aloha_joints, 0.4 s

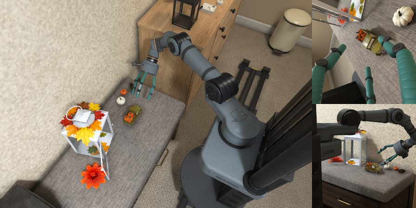R joints 35 -6 81 57 12 98 30, 580 -84 120, -7 80 -60, 92 -18 -35, 95. Torso joints 538. Base. Camera 180 535 1152, 24 -50 -83, -88 -47 3
[0.608, -0.098, 1.410, 0.996, 0.210, 1.713, 0.525, 0.74, 0.538, 0.000, 0.000, 0.000]

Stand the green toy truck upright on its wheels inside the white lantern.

[0.589, -0.079, 1.467, 0.932, 0.252, 1.744, 0.598, 0.74, 0.538, 0.000, 0.000, 0.000]
